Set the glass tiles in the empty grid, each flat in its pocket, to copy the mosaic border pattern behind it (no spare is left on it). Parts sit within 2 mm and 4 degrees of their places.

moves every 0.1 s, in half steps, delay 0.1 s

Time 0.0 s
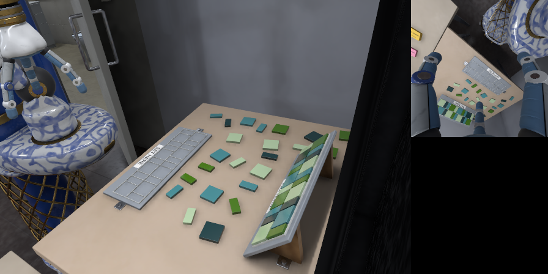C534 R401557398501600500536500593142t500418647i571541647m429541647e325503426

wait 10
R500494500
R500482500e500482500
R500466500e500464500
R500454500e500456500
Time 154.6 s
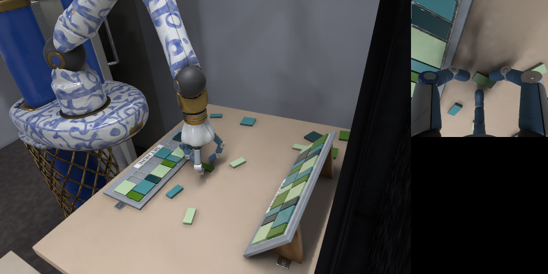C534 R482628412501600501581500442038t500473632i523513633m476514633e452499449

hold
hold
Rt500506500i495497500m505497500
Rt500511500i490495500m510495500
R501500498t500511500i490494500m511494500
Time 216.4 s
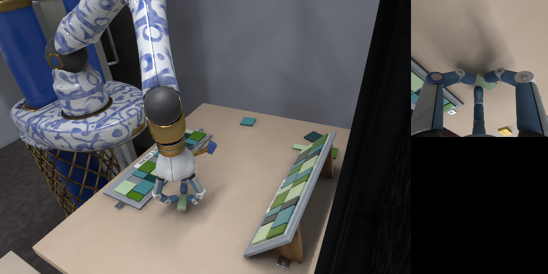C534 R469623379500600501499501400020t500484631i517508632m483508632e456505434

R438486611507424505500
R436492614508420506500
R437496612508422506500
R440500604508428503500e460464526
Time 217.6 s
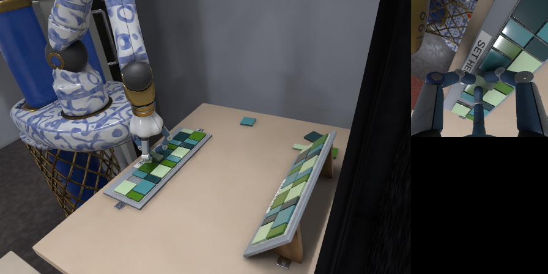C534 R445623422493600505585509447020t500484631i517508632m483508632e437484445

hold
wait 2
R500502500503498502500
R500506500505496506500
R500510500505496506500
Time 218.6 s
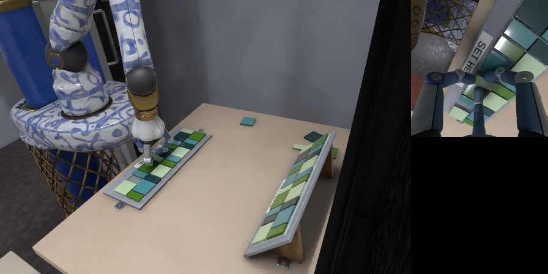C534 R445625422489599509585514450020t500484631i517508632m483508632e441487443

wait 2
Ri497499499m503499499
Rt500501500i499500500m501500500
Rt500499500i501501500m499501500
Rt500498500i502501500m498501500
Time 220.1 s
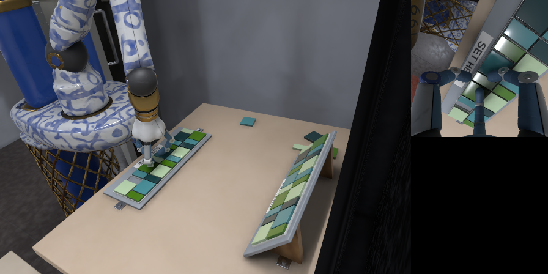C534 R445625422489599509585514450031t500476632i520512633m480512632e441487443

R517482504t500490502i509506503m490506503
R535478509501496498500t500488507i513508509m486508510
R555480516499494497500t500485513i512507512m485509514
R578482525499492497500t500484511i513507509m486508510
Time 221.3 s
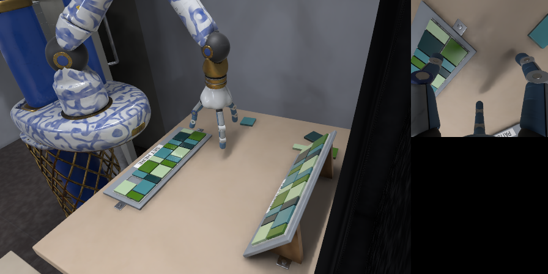C534 R496616441493600507595509469142t500419647i570540647m430540647e450494463

R621500525502488494500
R622500516502488494500
R624502507499490494500
R614502503499490494500
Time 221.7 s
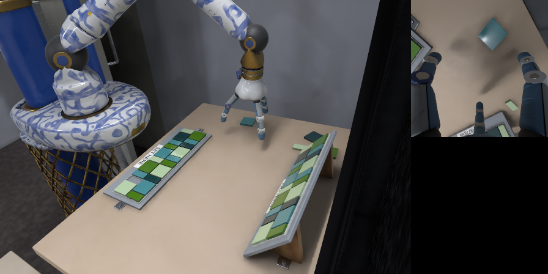C534 R522615446495600506597506477142t500418646i571541647m429541647e460506465

R605504499501492496500
R587504494501494496500
R569506494501496496500
R548506494
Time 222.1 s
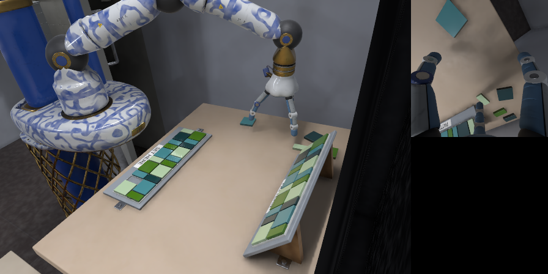C534 R543616447496600505598505483142t500418646i571541647m429541647e470524462

R531506494499498497500
R515504496
hold
hold
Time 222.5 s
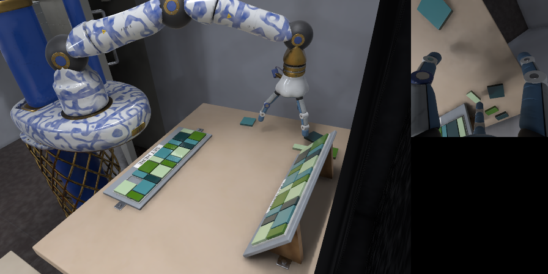C534 R548617446497600505599504484142t500418646i571541647m429541647e473533459

R500498500
hold
B505500500
B513501500
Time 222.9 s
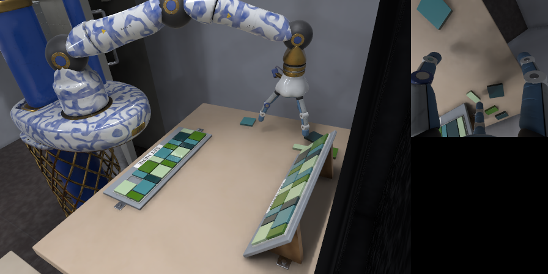C534 R548616446497600505599504484142t500418646i571541647m429541647e473533459

B522501500
B529502500
B534502500
B537502500
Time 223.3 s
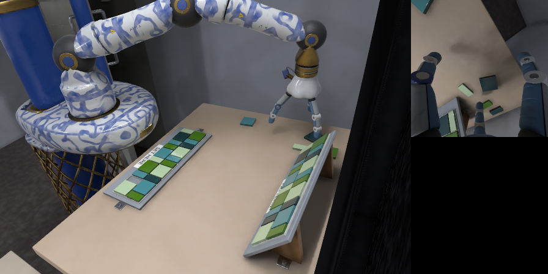C534 R557616441497600505599503484142t500418646i571541647m429541647e481533454

B537502500
B534502500
B530502500
B522501500
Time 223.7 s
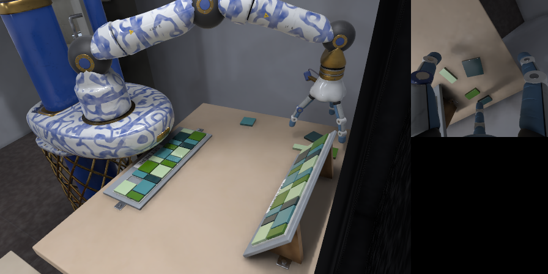C534 R571616433497600505599504484142t500418646i571541647m429541647e494533447

B514501500
hold
hold
hold
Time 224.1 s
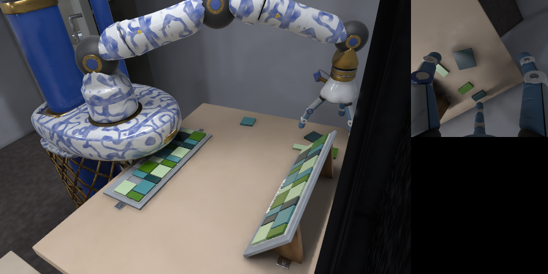C534 R575617431497600505599504484142t500418646i571541647m429541647e500533443

hold
hold
hold
hold
R501500498
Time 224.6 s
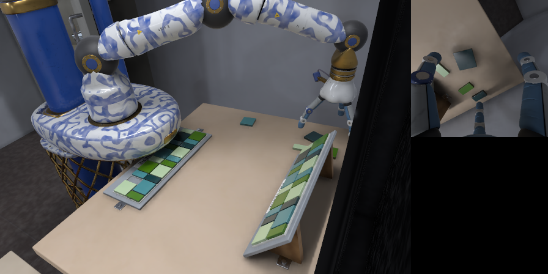C534 R575616431497600505599504484142t500418646i571541647m429541647e500533444

R501500496
R501508496
R502516497
R503516499
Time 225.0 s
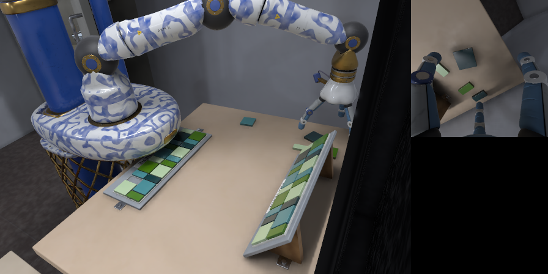C534 R575618430497600505599504484142t500418646i571541647m429541647e500534443

R500508500
hold
hold
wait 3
R501502498
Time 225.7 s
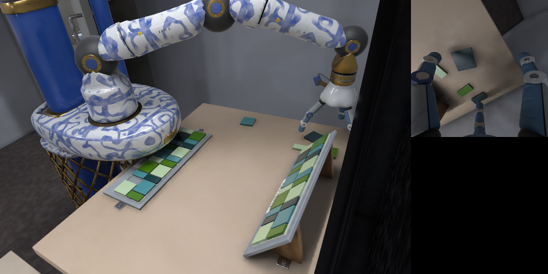C534 R575619430497600505599504484142t500418646i571541647m429541647e500535443

R501506496
R502508494
R501510496
R501510498
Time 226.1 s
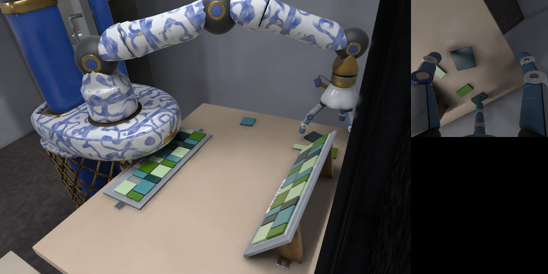C534 R576620429497600505599504484142t500418646i571541647m429541647e501536442

R500510500
R500510500
R500510500
R500510500
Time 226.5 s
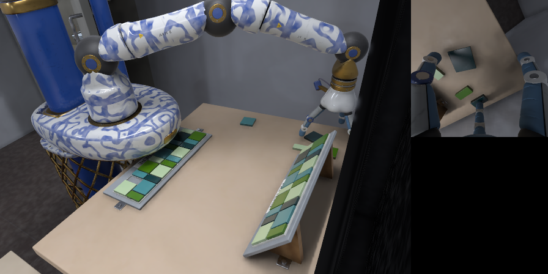C534 R576623429497600505599504484142t500418646i571541647m429541647e501538442

hold
R500498500
hold
hold
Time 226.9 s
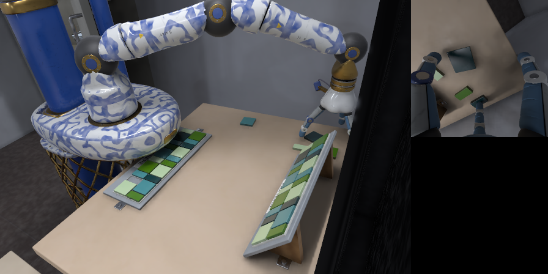C534 R576623429497600504599503484142t500418646i571541647m429541646e501538442

Rm500499500
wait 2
R499500502503500499500
hold
R499502504502502501500
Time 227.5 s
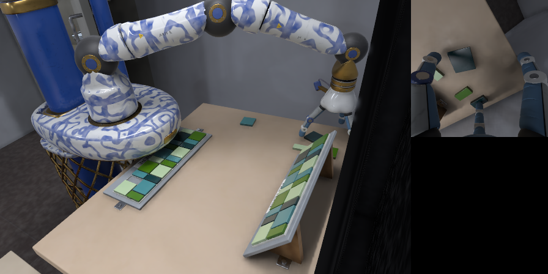C534 R576623430498600506599503484142t500418646i571541647m428541646e501538442

R499502512m501499501
R501502523502500501500m502499501
R502500533
R502500543
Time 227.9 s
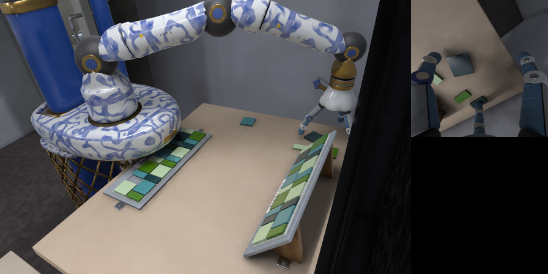C534 R576623433497600506599504483142t500418646i571541647m427541646e501538443

R500500549m504499502
R495500553m504499502
R490500549
R489500544
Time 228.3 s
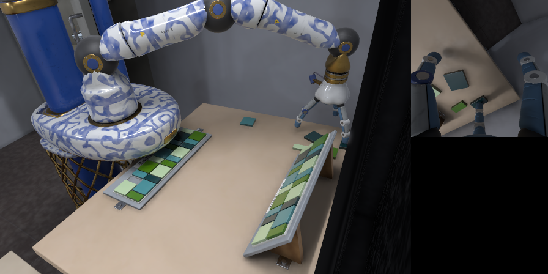C534 R576623443497600506599504483142t500418646i571541647m428542646e501537448

R489502536m504498502
R492502526
R494498515
R497490508m504498501
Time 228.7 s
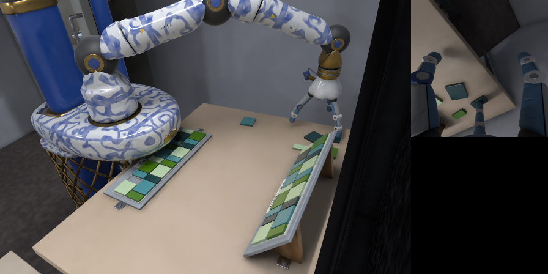C534 R574623450497600506599504483142t500418646i571541647m429541647e499533453

R499482502
R500478500m500500499
R501478498m497501499
R501484498
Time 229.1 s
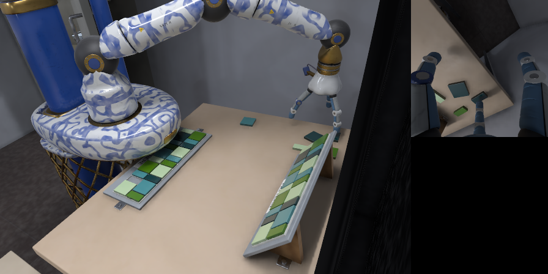C534 R573619451497600506599504483142t500418646i571541647m432540647e499531454

R500492500
hold
hold
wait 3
R500496500t500507501i495497500m505498500
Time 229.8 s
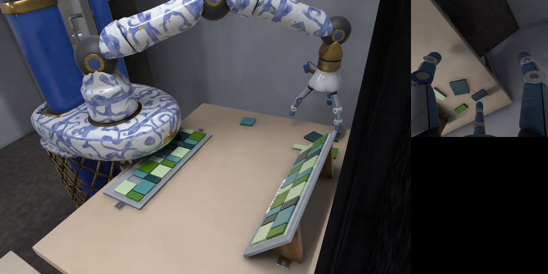C534 R573618451497600507599504483142t500418646i571541647m429541647e498530454

R498494499500498500500t500512501i490494500m509495500
R499494497500494500500t500512500i491494499m510495499
R501494496498492499500t500509499i492495499m509495499
R502494494498490499500t500506499i491495499m509495499
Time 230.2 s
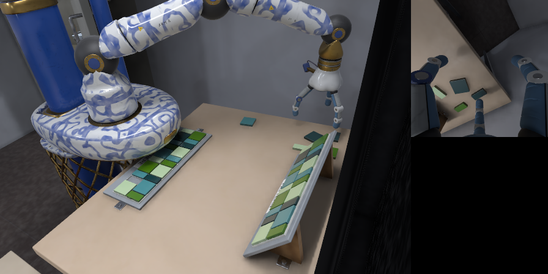C534 R573616451497600506599504486124t500430647i561535647m439535647e498529453

R502496494500488500500t500505500i490494500m510494500
R502496489501486498500t500505500i489494500m511493500
R502496489501484498500t500506500i489494500m511493500
R502496489501482498500t500508500i489494500m511494500
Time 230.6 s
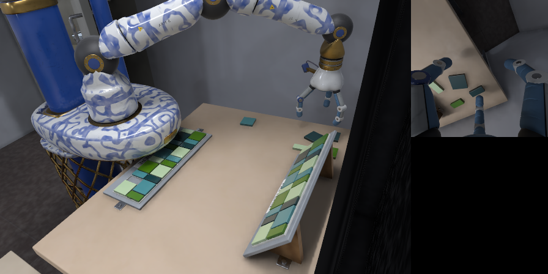C534 R574616449497600506600503495101t500437647i549528646m452528646e498529452

R504498488499480497500t500508500i489494498m511494497
R504498483499476497500t500509500i489494494m511494493
R504498483498474499500t500509500i490494491m510494490
R504498483500472500500t500509500i489493488m511494489
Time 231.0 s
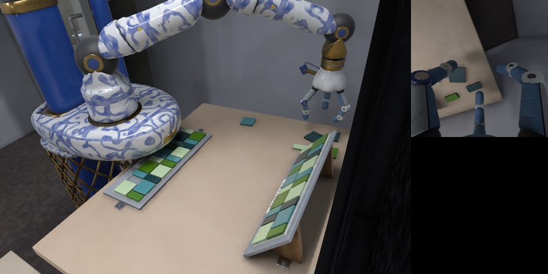C534 R575615446498600505599501512072t500448647i535520643m466520642e498529450

R504500483501470498500t500511496i490494492m509495493
R505500479499468497500t500512491i497498495m503498496
R505502479499468497500t500511488i498499499m502498499
R505504479499468497500t500511490i498499499m502499499
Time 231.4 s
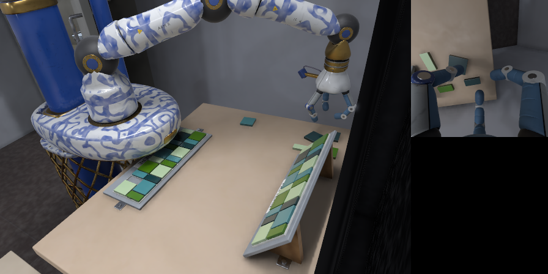C534 R576615442498600504594500534048t500463640i526515633m475515633e499530447

R505504479499466497500t500507497m502499499
R506504480499466497500t500499504i494497498m505497498
R505504479499468497500t500496502i499500500m501500500
R504504481499470497500t500501497
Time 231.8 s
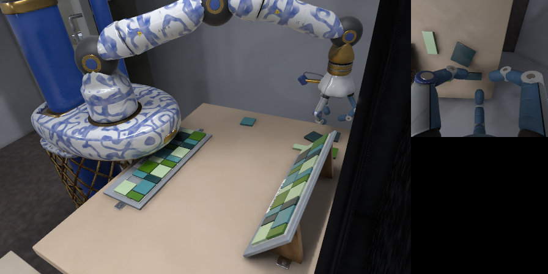C534 R577616437499600503583499556039t500468637i522513632m478513631e500531444

R504506483498472499500t500504495i502501501
R504508483498474499500t500505497
R504508483499476497500
R502508487499476497500t500502500
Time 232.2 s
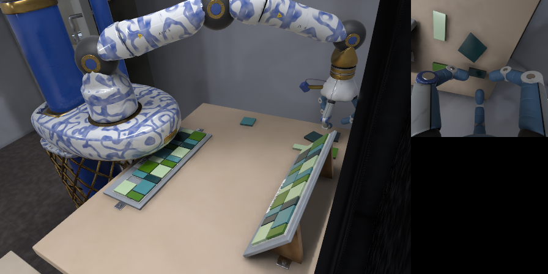C534 R578617433500600503569498572039t500472633i523514632m477514632e500533442

R502508489500478500500
R504510491500482500500
R502510489498484499500
R501512491498486499500
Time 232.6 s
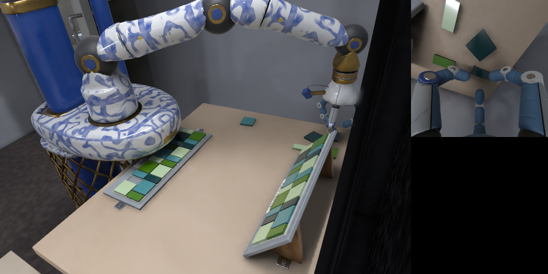C534 R579619431501600502557498582038t500473633i523514632m477514632e500535439

R502512494500490500500
R502512494500492500500
R501510496
R501506498500498500500
